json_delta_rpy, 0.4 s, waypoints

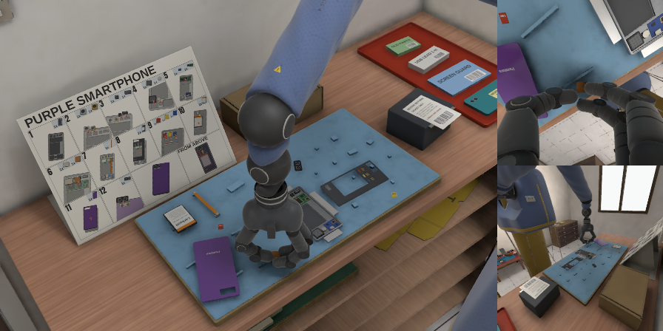R 546 143 47, 0 1 -100, -72 -69 -1, 3, tips 0 -15 158, 15 16 160, -15 5 159. Camera -46 645 1034, 58 -45 -68, -67 -74 -8

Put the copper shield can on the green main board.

{"arm": {"position": {"x": 61.2, "y": -115.7, "z": 6.4}, "rotation": {"roll": -0.2, "pitch": 0.0, "yaw": 23.6}, "grip": 0.00, "thumb": {"thumb_x": 0.0, "thumb_y": 3.4, "thumb_z": -1.8}, "index": {"index_x": 0.0, "index_y": -5.4, "index_z": -2.4}, "middle": {"middle_x": 0.0, "middle_y": 0.0, "middle_z": -0.8}}}
